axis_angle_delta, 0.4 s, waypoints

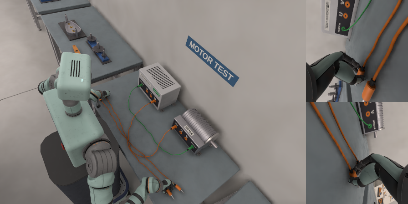R 303 -426 14, 13 -46 -88, 99 9 11, 15, tips 12 22 105, 18 49 106, 4 50 106. L 287 389 14, 8 48 -88, -99 -3 -10, 15, tips 12 -22 105, 18 -50 107, 4 -50 105. Base. Camera -57 -539 1208, 42 46 -78, 83 -55 12

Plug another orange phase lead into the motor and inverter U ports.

right position: -0.1 0.0 -0.2; rotation: -0.79 0.55 -0.27 0.9; gripper: 0.0; thumb: 0.2 1.8 -0.5; index: -0.1 -1.1 -0.6; middle: 0.0 -0.6 -0.2
left position: -0.1 0.1 -0.2; rotation: 0.72 0.67 0.19 0.5; gripper: 0.0; thumb: 0.2 -1.8 -0.5; index: -0.1 1.2 -0.5; middle: 0.0 0.6 -0.3
base: 0.1 0.0 0.0
